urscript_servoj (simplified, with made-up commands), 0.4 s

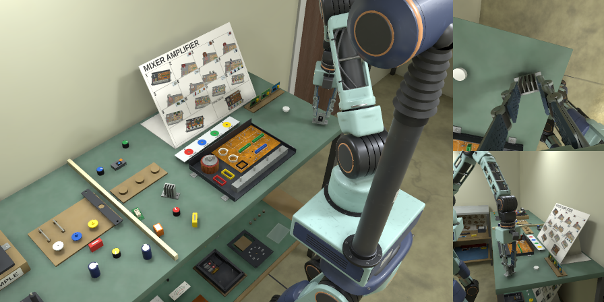R joints 29 40 -25 103 23 42 -5, 368 -367 913, 0 0 -100, -87 -50 0, 31. Torso joints 397. Base. Camera -274 790 1904, 51 -53 -68, -72 -70 1
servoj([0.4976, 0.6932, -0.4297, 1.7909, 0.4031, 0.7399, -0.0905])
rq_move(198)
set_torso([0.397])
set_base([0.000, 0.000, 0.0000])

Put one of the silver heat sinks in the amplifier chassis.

servoj([0.3736, 0.5624, -0.4338, 1.8396, 0.3076, 0.8059, -0.0784])
rq_move(255)
